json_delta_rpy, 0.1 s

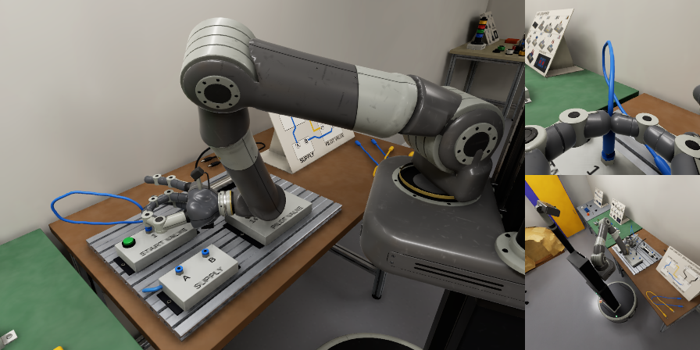R 649 116 116, 90 43 -7, 43 -90 0, 0, tips 0 -13 160, 30 94 176, 0 7 161, -30 95 176. Base. Camera 137 617 590, 34 -80 -50, -92 -39 -1

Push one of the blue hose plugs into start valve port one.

{"arm": {"position": {"x": -0.1, "y": -0.3, "z": -2.5}}}
